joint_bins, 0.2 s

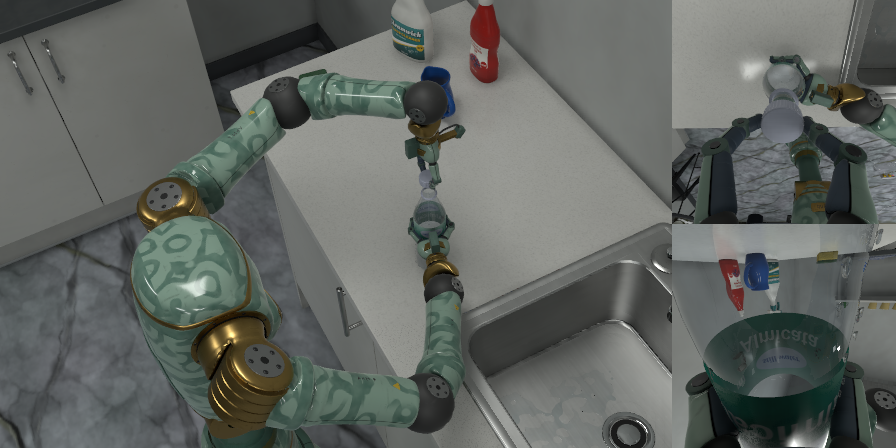R joints 59 20 -85 78 18 17 -49, 454 127 99, 32 95 0, -95 32 0, 32, tips 0 -27 95, 0 15 96. L joints 98 30 -79 83 93 -104 139, 449 104 229, 0 1 -100, -8 -100 -1, 24, tips 0 17 96, 0 -18 96. Torso joints 456. Camera -1 -778 1330, 19 61 -77, 90 -42 -11

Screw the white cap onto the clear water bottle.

128 128 128 128 128 128 128 53 128 128 128 128 128 128 127 129 128 129 127 129 128 29 128 128 128 128 128 128 128
